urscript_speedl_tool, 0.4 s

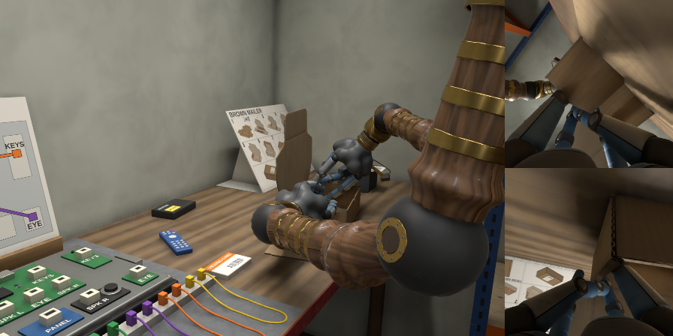R 222 346 1266, -54 79 28, -76 -33 -56, 0, tips 0 37 149, 34 7 190, -1 40 190, -32 4 190. L 167 331 1049, 45 14 88, -7 99 -12, 0, tips 0 -28 161, 35 -5 190, -1 -36 190, -35 -3 191. Base. Camera 401, 0 22 98, 100 -1 0

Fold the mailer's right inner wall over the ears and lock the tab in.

speedl(in_tool([0.003, -0.002, 0.001, 0.00, 0.00, 0.00]), a=5) # right
rq_move(255) # right
set_thumb([0.000, 0.002, -0.009]) # right
set_index([-0.003, -0.002, -0.002]) # right
set_middle([0.000, 0.007, 0.003]) # right
set_ring([0.000, 0.000, 0.000]) # right
speedl(in_tool([0.000, 0.000, 0.000, 0.00, 0.00, 0.00]), a=5) # left
rq_move(255) # left
set_thumb([0.000, 0.000, 0.000]) # left
set_index([0.008, 0.000, 0.004]) # left
set_middle([0.000, 0.000, 0.000]) # left
set_ring([0.004, -0.003, -0.004]) # left
set_base([0.000, 0.000, 0.000])
